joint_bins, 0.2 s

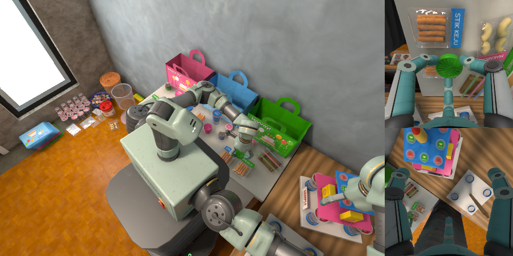R joints 130 80 -94 117 -146 149 -40, 369 -471 376, 24 -18 -95, -95 -26 -19, 142, tips 0 -82 147, 71 41 147, -71 41 147. L joints 75 6 -90 103 -144 112 101, 400 -58 76, 3 0 -100, 76 65 2, 44, tips 0 29 146, 24 -14 145, -28 -17 146. Torso joints 321. Base. Camera -115 -270 1033, 38 43 -82, 75 -67 0

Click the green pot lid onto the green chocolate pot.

128 128 128 128 128 128 128 255 128 128 128 128 128 128 128 128 128 130 159 129 153 129 127 128 53 128 128 128 128 128 128 128 128 128 128 128 128 128
